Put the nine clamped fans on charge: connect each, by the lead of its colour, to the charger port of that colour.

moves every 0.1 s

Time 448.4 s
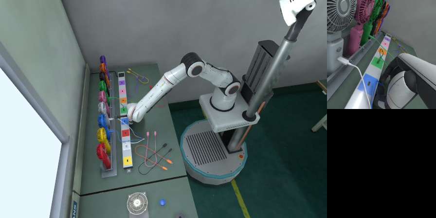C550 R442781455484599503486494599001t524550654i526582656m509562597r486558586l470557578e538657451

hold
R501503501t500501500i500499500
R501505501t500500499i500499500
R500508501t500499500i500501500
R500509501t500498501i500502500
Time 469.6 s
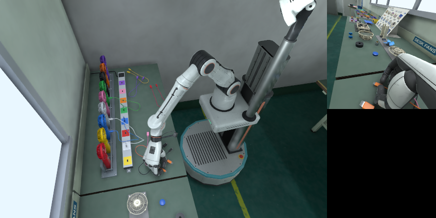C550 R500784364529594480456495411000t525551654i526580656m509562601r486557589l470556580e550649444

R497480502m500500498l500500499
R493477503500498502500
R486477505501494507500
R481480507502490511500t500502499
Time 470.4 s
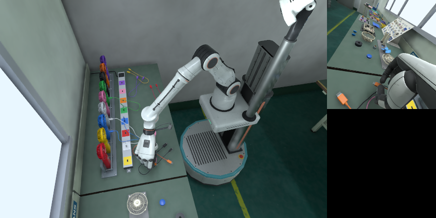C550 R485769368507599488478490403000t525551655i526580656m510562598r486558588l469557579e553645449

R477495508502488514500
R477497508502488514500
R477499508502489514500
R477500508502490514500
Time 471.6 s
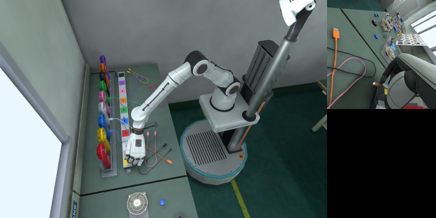C550 R458776375466593490519496402000t525551655i526580656m510562598r486558588l469557579e543653449

R501499501
hold
R500500500
R498503499
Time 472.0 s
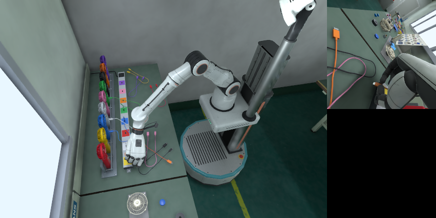C550 R458777375466593490519496402000t525551655i526580656m510562598r486558588l469557579e543653448

R497506498
R497507499
R498506500
R499505501499500501500
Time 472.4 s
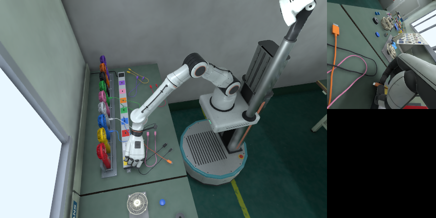C550 R456779374466593490519496402000t525551655i526580656m510562598r486558588l469557579e541656447

R499503501
R499503501
R499503501
R500502501
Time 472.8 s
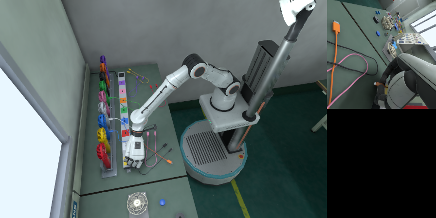C550 R456781374465593489519496402000t525551654i526580656m510562598r486558588l469557579e540657447

hold
hold
R500502501t500501500i500499500
R499503501t500501500i500499500
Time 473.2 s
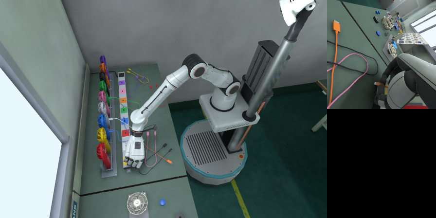C550 R456782374465593489519496402000t525551654i526580656m510562598r486558588l469557579e540657447

R498505500t500499500i500501500
R498507500t500498500i500502500
Rt500497500i500503500
hold
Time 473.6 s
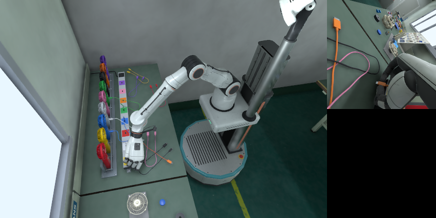C550 R455784374465593489519496402002t525549654i526582656m510562598r486558588l469557579e539659447

hold
Rt499504501i500498501m499500507r500499506l501499505
R500499501t499506501i500496501
Rt499506500
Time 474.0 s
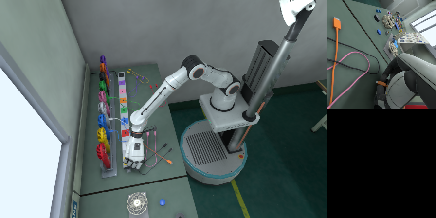C550 R455784374465593489519496402000t526551656i526582658m509561604r486557593l470556584e539658447

Rt499503498i500497498r500500501
Rt500508495i502492495m500500497r500501497l500501497
Rt501513493i503487492m500500495r500500496l501500496
Rt501514493r500500496l501501496
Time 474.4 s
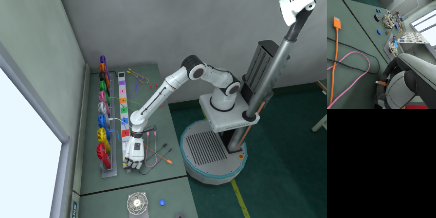C550 R455784374465593489519496402000t526552654i527580656m509562601r486557590l470556581e539658447

Rt501514493i502487493m500500495r500500496l501501496
Rm500500496r500500496
Rm500500496r500501496l500501497
Rm500500496r500501496l500501497
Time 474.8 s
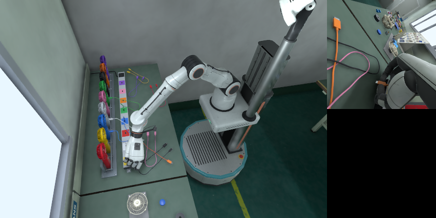C550 R455784374465593489519496402000t526553654i527580656m509562596r486557586l470558577e539658447

Rm500500496r500501496l500501497
Rm500500496r500501496l500501497
R501498501m500501496r500501497l500501497
R503495501
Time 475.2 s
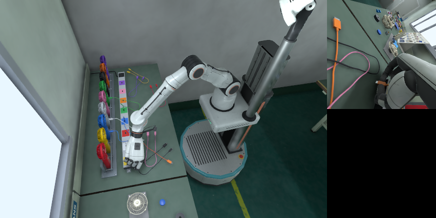C550 R455784374465593489519496402000t525553654i527580656m509562591r486559581l469559573e539658447

R505491501m500502498r499502498
R507486502
R510482502500499499500t502509496i501491496m500501499
R518479498500496499500t501505498i500495498r500502498l500501499
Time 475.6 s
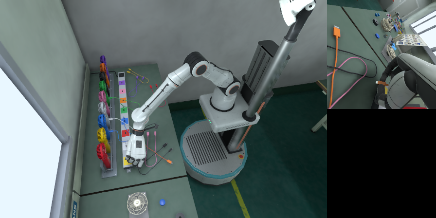C550 R459777374465593488520495402000t525553654i527581656m509564589r486560580l469559572e542654448

R527478494500493499500t501506498i500494497r500502499
R534473493499491500500r500501499
R536466495498490500500t501508496i501492496l501499500
R533459497496491500500t502510496i502491496
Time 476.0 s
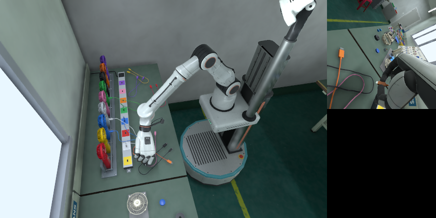C550 R473764371466592482533493406000t525552654i526581656m509564589r486561579l469560572e552645450

R528454499495492501500t502512495i502490495
R522451502493495501500t502513494i502488494
R517450505490498501500t502514493i502487493
R513449507488501501500
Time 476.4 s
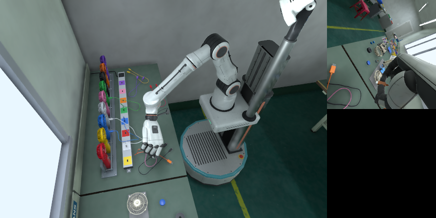C550 R482745371465589470539485409000t525553654i526580656m509564589r486561579l469559572e564636457

R509448509486503501500
R506450510484505501500
R504452510483507501500
R502455509483508502500
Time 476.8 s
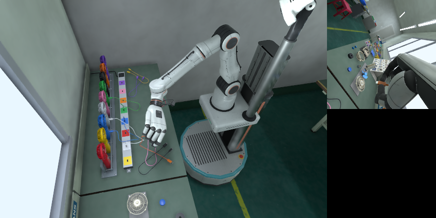C550 R485721374459578452531462413000t525553654i526581656m509564589r486561579l469559572e577629466

R501456509483509503500
R501455510483509504500
R500455511483509505500
R500456510484508505500
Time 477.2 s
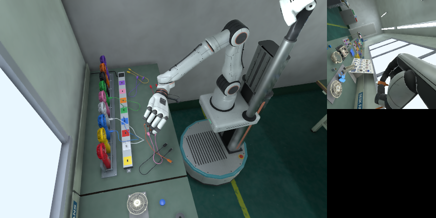C550 R484701377448561441523443421000t525553654i526581656m509564589r486561579l469559572e589626471

R500455510484509505500
R499455511484509506500
R499456511484509507500
R499456511484510507500
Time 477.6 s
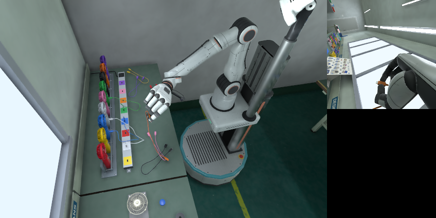C550 R483683380437544436519429432000t525553654i526581656m509564589r486561579l469559572e599625475

R499455512484510507500
R499455513485510507500
R499456513485510507500
R499456514485510507500
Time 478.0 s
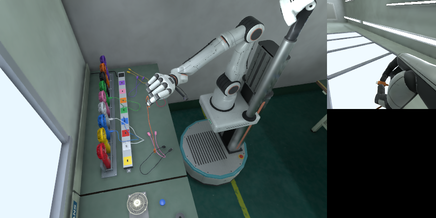C550 R483660386423521440517416449000t525553654i526581656m509564589r486561579l469559572e608625478

R498456516485511506500
R498456519485511506500
R498459521485511505500
R498461525485512504500
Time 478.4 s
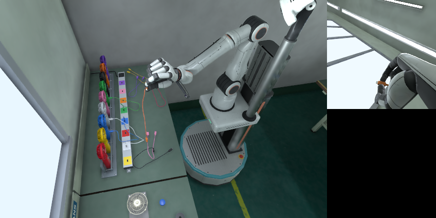C550 R481640395413503451516407466000t525553654i526581656m509564589r486561579l469559572e614626481

R498464528485512503500
R498468533485513502500
R498475536486514501500
R497482539487514499500
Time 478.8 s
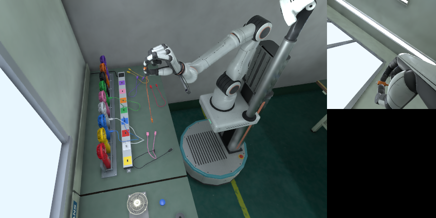C550 R479627411405493469513402484000t524553654i526581656m509564589r486561579l469559572e620627484

R496488542487514498500
R493493541487515496500
R490498540487515495500
R488501539488515494500
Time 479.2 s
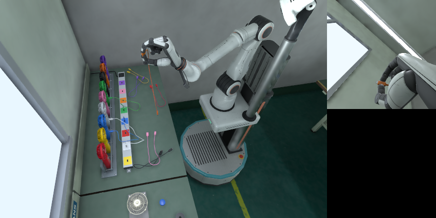C550 R476625430401496490504400501000t524553654i526581656m509564589r486561579l469559572e624628487

R487505540489514493500
R487507539488514493500
R489508540488514492500
R490510539488514491500
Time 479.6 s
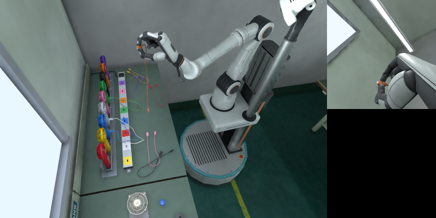C550 R470629448401507509494402518000t524553654i526581656m509564589r486561579l469559572e624628487

R492510540488514492500
R493511539488513492500
R494511540487513492500
R497510539487512492500
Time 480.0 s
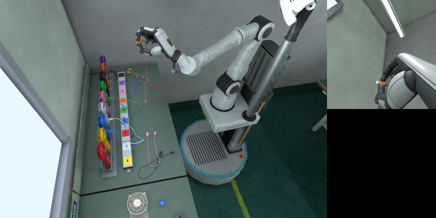C550 R468635466406522524488408538000t524553654i526581656m509564589r486561579l469559572e624628486

R498511539487512492500
R499511538487512492500
R500512538486512492500
R502512538486512493500
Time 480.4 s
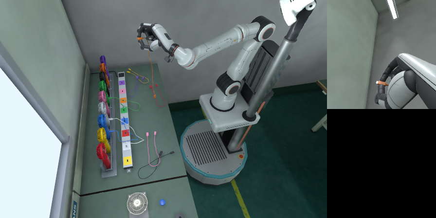C550 R468641483414539532486420559000t524553654i526581656m509564589r486561579l469559572e625628485

R503514538486511493500
R505517539486511493500
R507520541486511493500
R508527538487511493500
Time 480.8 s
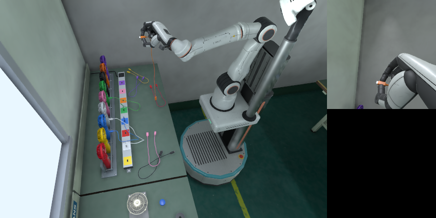C550 R471651500424555534489436576000t524553654i526581656m509564589r486561579l469559572e626628482

R507535533488510492500
R496541523492507491500
R483544514494504491500
R473544506496502491500
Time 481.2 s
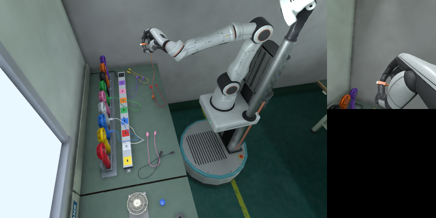C550 R468670509434568532487448584000t524553654i526581656m509564589r486561579l469559572e620627479

R467542502497501492500
R464540501497500493500
R463539502497500494500
R463538506496500495500
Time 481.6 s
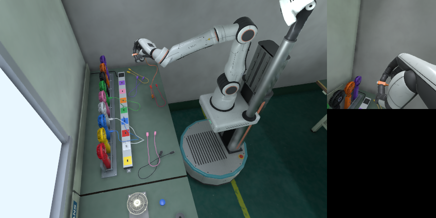C550 R455686509442575530483452586000t524553654i526581656m509564589r486561579l469559572e600625475

R463537509496500497500
R463537513495501498500
R465537516495502498500
R468536520495502499500
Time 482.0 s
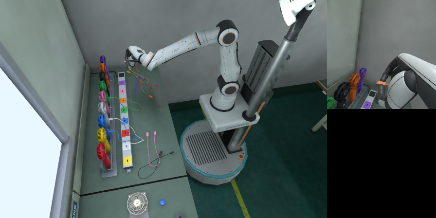C550 R439703514447581525482460590000t524553654i526581656m509564589r486561579l469559572e579628475

R469537522494502500500
R471537524494502500500
R473537525494502501500
R474537526494503502500
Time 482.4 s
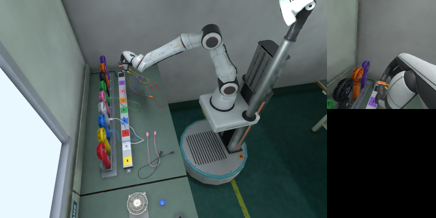C550 R424722524449584518486471595000t524553654i526581656m509564589r486561579l469559572e562635478

R474538527494503502500
R475539526494502502500
R476540526493502502500
R477541524493502503500
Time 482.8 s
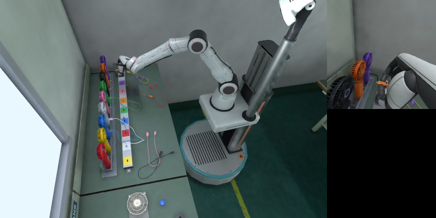C550 R413739535448585511490481598000t524553654i526581656m509564589r486561579l469559572e547645483

R479539521494501503500
R487525513497501503500
hold
R501497500500500501500
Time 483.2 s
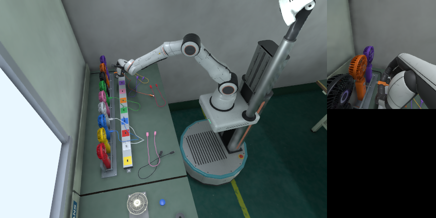C550 R408749539446584508491485598000t524553654i526581656m509564589r486561579l469559572e539652487

Rt502510496i502490496
Rt501506498i501494498
hold
Ri501494497
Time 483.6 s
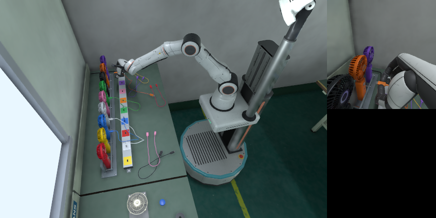C550 R408748539446584508491485599000t524553654i526581657m509564589r486561579l469559572e539652487

hold
R501499499
hold
hold
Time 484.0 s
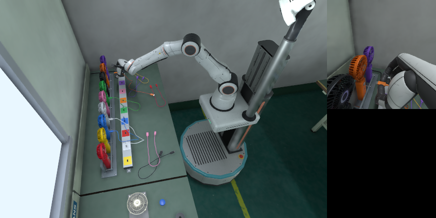C550 R408748539446584508491485599000t524552654i526581657m509564589r486561579l469559572e539652487

hold
R492518506497500501500
R483538513494500502500
R482545513494501502500t501508496i501492496
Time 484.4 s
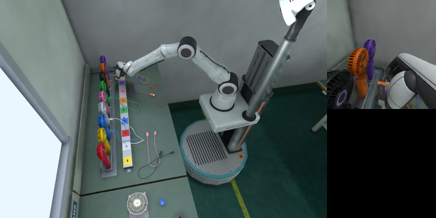C550 R403759542445584503492491599000t524552654i526581657m509564589r486561579l469559572e534658489

R486535508495500503500t502510495i502491495
R491526504496500503500t502511495i502489495
R494520503497500502500t502512495i502488494
R496511501498500501500t502514494i502487493
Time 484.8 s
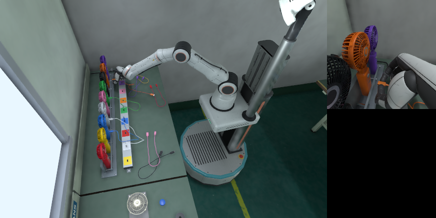C550 R398771544443582498492496600000t524553654i526580656m509564589r486561579l469559572e528667493

Rt502513494i502488494
Ri502487493
R502499499t502509496i502491495
R500499499500500501500t501507497i501494497
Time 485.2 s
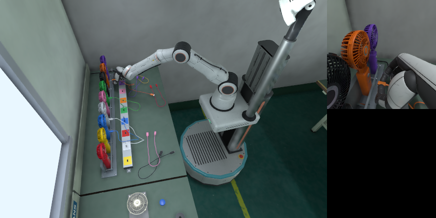C550 R398771544443582498492497600000t524553654i526581656m509564589r486561579l469559572e528668493

R495499498499500504500i501493497
R490499497497501506500
R491499497498501505500
R494498498
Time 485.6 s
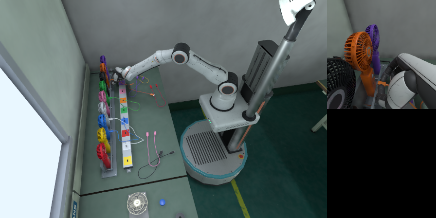C550 R394771543438578497493499600000t524553654i526581657m509564589r486561579l469559572e527670493

R496497498
R497497499
R498499499
R499501500
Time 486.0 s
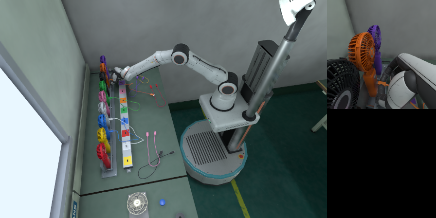C550 R393771542438578497493499600000t524553654i526581657m509564589r486561579l469559572e526671493

R500499499
hold
Rt503508496i502491495
R500500500t503510495i502490494
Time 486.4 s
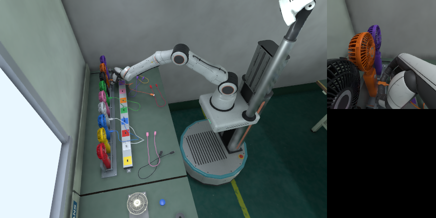C550 R392771542438578497493499600000t524553654i526581656m509564589r486561579l469559572e526671493

R499499499t502508496i502491495
Rt502510496i502490495
R499497499t502512495i502489494
R498498499t503513494i502487493
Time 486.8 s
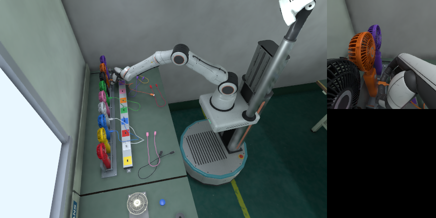C550 R392771542438578497493499600000t524553654i526581656m509564589r486561579l469559572e526672493

Rt504515493i503485492
Rt504517492i503484491
hold
hold
R501497499t504516493
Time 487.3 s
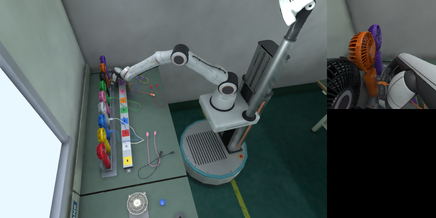C550 R392771542438578497493499600000t523554653i526581656m509564589r486561579l469559572e526672493

R503497499
R503497500
Rt503514493i503485493
R501499501t503510495i502490495m500500499l500501500
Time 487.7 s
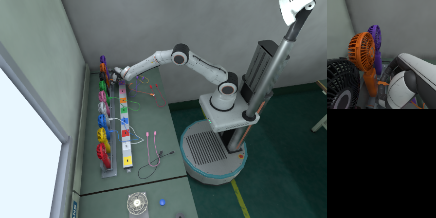C550 R393770542438578497493499600000t524553654i526581656m509564589r486561579l469559572e526671493

R500500501t502507497i501493497
R500499500
R500497499i502492496l501500500
R500498499t503510496i502490495m500500501
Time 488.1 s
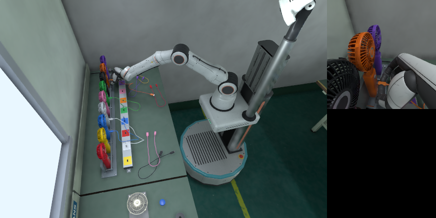C550 R392770543438578497493499600000t524553654i526581656m509564588r486561579l468560572e526672493

Rt503512495i502488494
R499499499t503514494i502487493
Rt504515493i503486492
R499498499t504517492i503484491
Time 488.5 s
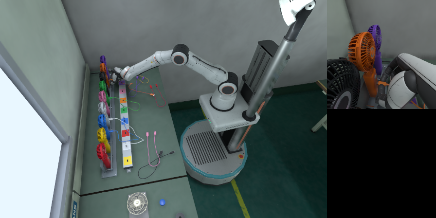C550 R392771543438578497493499600000t524553654i526581656m509564589r486561579l469560572e526672493

R499498499
R499498499
hold
hold
R501498499
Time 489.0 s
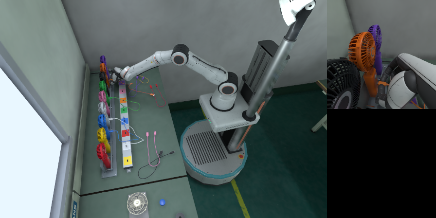C550 R392771543438578497493499600000t524553654i526580656m509564589r486561579l469560572e526672493

R503498500
R503497500
Rt503513495i502488494m500500499
R501498500t503508497i502492496r500501499
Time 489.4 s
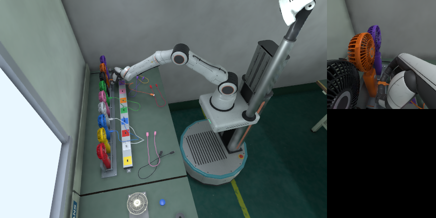C550 R393770543438578497493499600000t524553654i526581656m509564588r486561579l469560572e526671493

R500499500t502507497i501493497
hold
R500497499t503509496i502491496m500500501r499500500
R500498499t503511495i502489494
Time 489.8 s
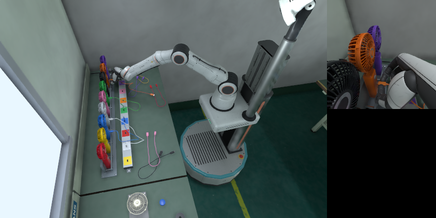C550 R392770543438578497493499600000t524553654i526581656m509564588r486562579l469560571e526671493

Rt503513494i502488493
R499499499t503514493i502486492
Rt504516493i503485492l500499501
R499498499t504517492i503484491
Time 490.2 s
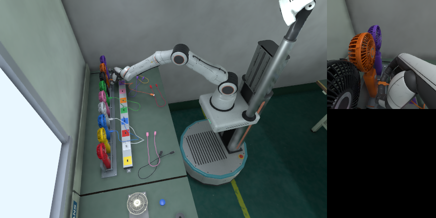C550 R392770543438578497493499600000t524553654i526581656m509564589r485562579l468560572e526672493

hold
R499498499l501500500
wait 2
R498498499t505523488i504479487
R497497499t506524487i505477486
